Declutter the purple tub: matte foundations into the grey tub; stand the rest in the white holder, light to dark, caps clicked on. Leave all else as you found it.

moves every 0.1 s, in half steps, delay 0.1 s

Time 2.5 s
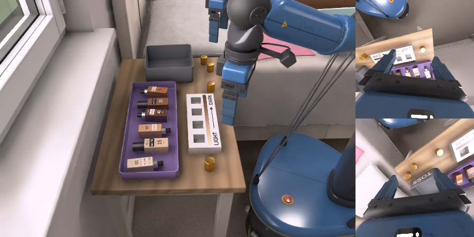C542 R529617482500600500459500409094e607569494 L526611380500600500459500409094e600576402

hold
B501502505
B504506516
B508511531
B512517545
B514521557
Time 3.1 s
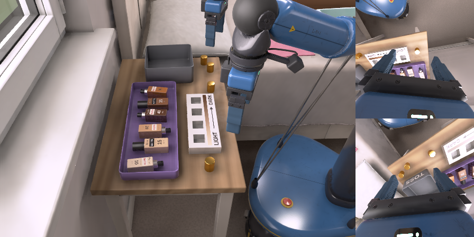C542 R524617473500600500466500406094e602569491 L528610371499600500465499406094e599576399

B516524564
B516525567
B516525567
B514523562
B513520553
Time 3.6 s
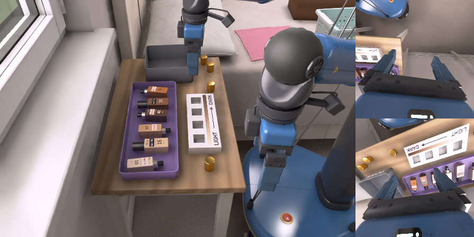C542 R506617434500600500490500401094e578569472 L535611336500600500489500401094e598576382

B510515542
B507510528
B503504512
hold
hold
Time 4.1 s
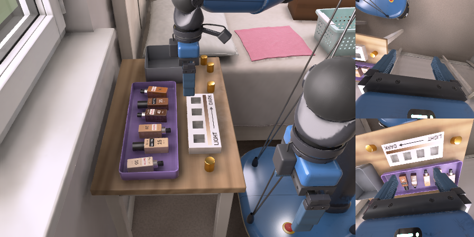C542 R501617415500600500501500400094e568569459 L542611321500600500500500400094e599576372

hold
hold
hold
hold
hold
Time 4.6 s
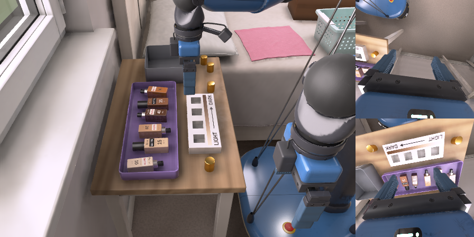C542 R502617415500600500501500400094e568569459 L542611321500600500500500400094e599576372

hold
R490512487499500510460
R478526471499500520460
R469540454499500524460
R462550443500498526460
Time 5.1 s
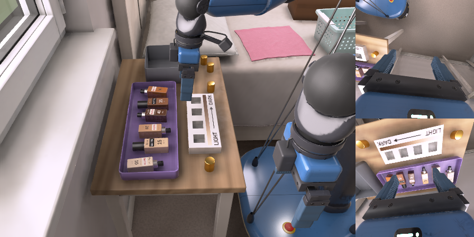C542 R498621411490600499501500400083e569569458 L542611322500600500500500400094e599576372

R457554438500498528474
R457552438500500528500
R462548443500500526500
R465542451499500524500
R474530459499498520500
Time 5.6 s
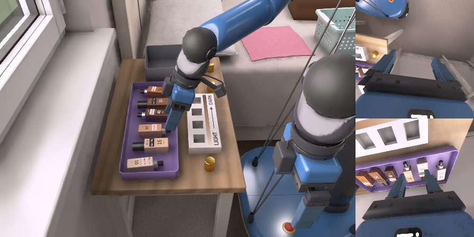C542 R487636395466594500501501400049e565565449 L542611321500600500500500400094e599576372

R482520472498498514500
R490510485
R497504494498500502500
hold
hold
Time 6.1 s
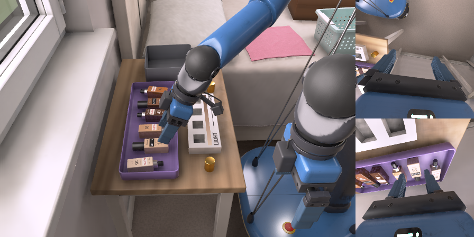C542 R484640390458591499502500400049e562562444 L542611321500600500500500400094e599576372

hold
R500518498500500502500
R498538498
R500544498
R500542500
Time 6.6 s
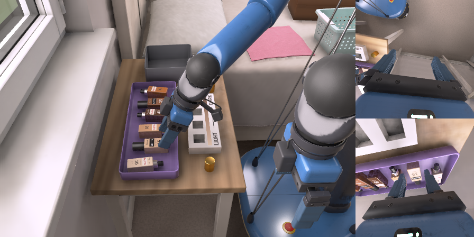C542 R484645389457590499502500400049e561561442 L542611321500600500500500400094e599576372

R500534500
R500522500
R502510500
hold
hold
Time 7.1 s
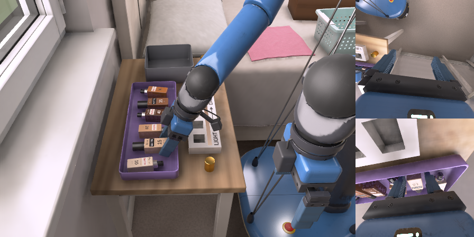C542 R484652389457590499502500400049e556556437 L542611321500600500500500400094e599576372

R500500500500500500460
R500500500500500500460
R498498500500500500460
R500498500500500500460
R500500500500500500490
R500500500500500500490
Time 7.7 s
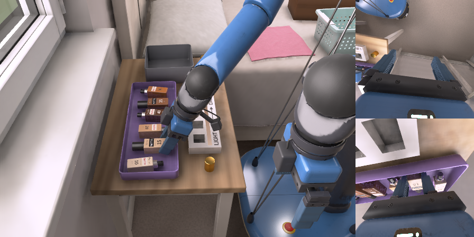C542 R484652389457590499502500400034e556556437 L542611321500600500500500400094e599576372

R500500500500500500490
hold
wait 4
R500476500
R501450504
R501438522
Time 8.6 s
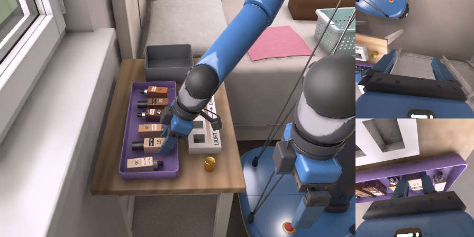C542 R483650389457590499502500400034e557557439 L542611321500600500500500400094e599576372

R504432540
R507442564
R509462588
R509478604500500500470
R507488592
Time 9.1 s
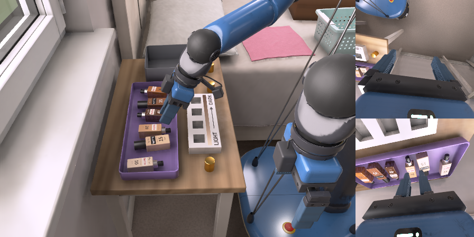C542 R485634403457590499502499400024e570569455 L542611321500600500500500400094e599576372

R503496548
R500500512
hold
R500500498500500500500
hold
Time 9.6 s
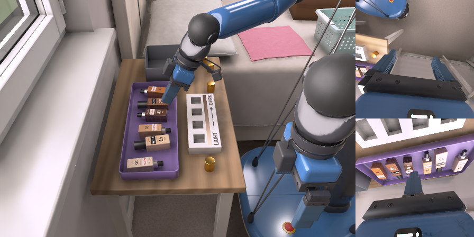C542 R486633415457590498502499400000e575572462 L542611321500600500500500400094e599576372

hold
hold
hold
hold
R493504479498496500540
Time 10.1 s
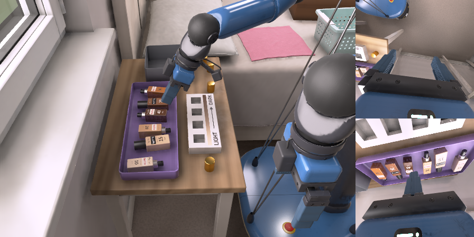C542 R486633415457590498503499400000e575572462 L542611321500600500500500400094e599576372

R486510456496492499540
R478516430496492499540
R472520415496492501540
R472520415496490501534
R475518425496492499500
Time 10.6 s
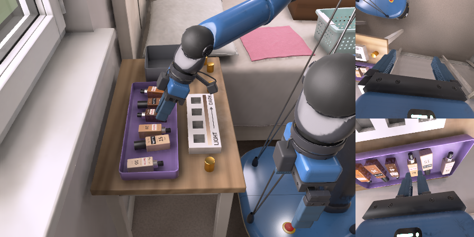C542 R481636400458590493509496400025e566567454 L542611321500600500500500400094e599576372

R482512442496494499500
R488506461496494501500
R495504479
R497500492
hold
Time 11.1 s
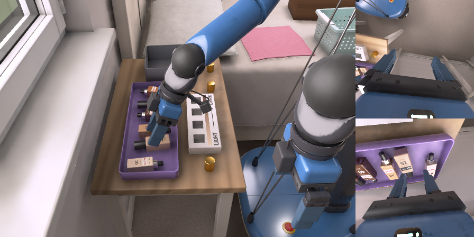C542 R476640386459590488514493401045e557559443 L542611321500600500500500400094e599576372

R500500500
hold
hold
R500512500
R500524500
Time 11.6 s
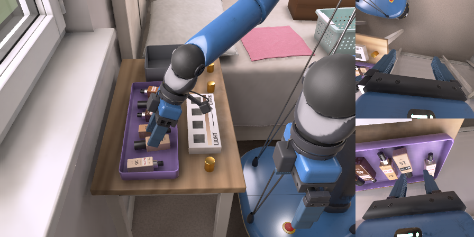C542 R476640386459590488514493401045e556559443 L542611321500600500500500400094e599576372

R500524500500500498500
R500518500
R498510500
R500508500
R501502496
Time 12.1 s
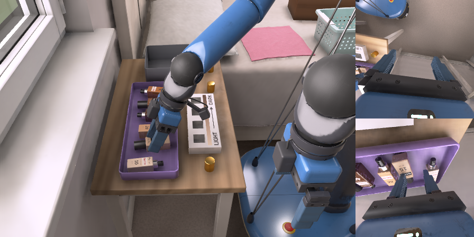C542 R476646386460591488514493401045e553555440 L542611321500600500500500400094e599576372

R503502493
R503502490
R503502490
R501498496502500500500
R500494500504500501500
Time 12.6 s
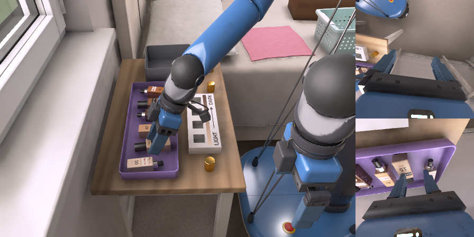C542 R476646384459591488514493401045e552553438 L542611321500600500500500400094e599576372

R500488502504500501500
R505486507504502499500
R512488514504500501500
R520494523504500501500
R522500525504500499500
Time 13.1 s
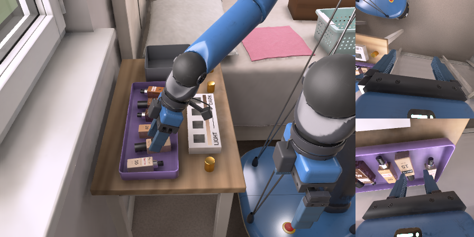C542 R478643386459591492514498401045e555556440 L542611321500600500500500400094e599576372

R517502522
R510502513502500502500
R505500505
hold
hold
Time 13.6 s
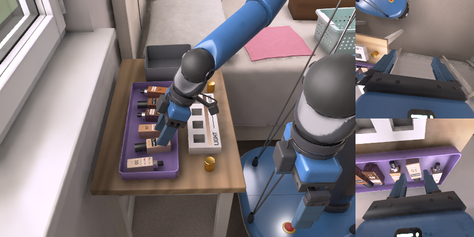C542 R482643390458591494514500401045e561562445 L542611321500600500500500400094e599576372

hold
R500522498500502500500
R502544498
R502540500
R500528500
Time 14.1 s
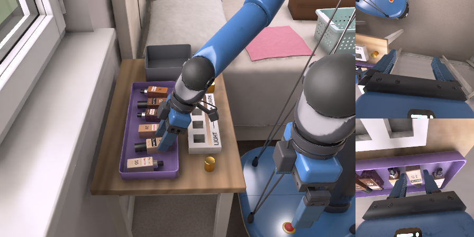C542 R482650390458591495513500401045e558559442 L542611321500600500500500400094e599576372

R500514500
hold
hold
R500498500500500500460
R500500500500500500460
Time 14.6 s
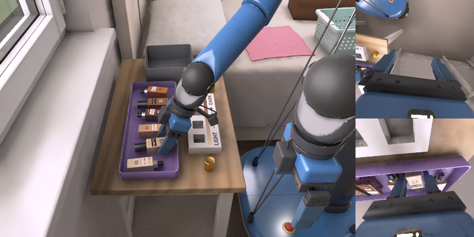C542 R482652390458591495513500401045e556557440 L542611321500600500500500400094e599576372

R500500500500500500460
hold
hold
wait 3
R500500500500500500462
hold
